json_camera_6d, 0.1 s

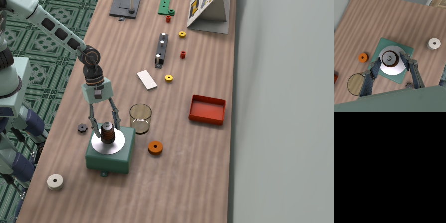R -221 61 1678, 17 90 41, -88 33 -35, 66. Base. Camera 2388, 7 -64 -76
{"arm": {"position": [-0.221, 0.061, 1.678], "rotation": [0.449, 0.295, -0.843, -0.876, 0.328, -0.352], "gripper": 0.066}, "base": [0.000, 0.000, 0.000]}

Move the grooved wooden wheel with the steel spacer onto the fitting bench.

{"arm": {"position": [-0.220, 0.061, 1.678], "rotation": [0.453, 0.294, -0.842, -0.874, 0.331, -0.355], "gripper": 0.026}, "base": [0.000, 0.000, 0.000]}
